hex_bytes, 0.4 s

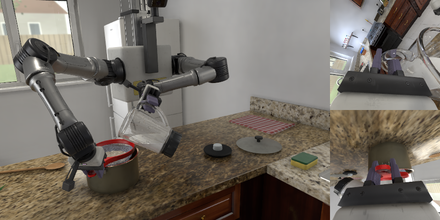R -246 375 692, 6 86 50, -99 0 11, 26. L -60 198 828, 16 16 -97, -48 88 7, 19. Base. Camera 1408, -1 25 97, 100 5 0

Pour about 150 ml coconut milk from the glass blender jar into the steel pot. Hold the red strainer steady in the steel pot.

800800800800800800FD6800800800800800800FFD800800800
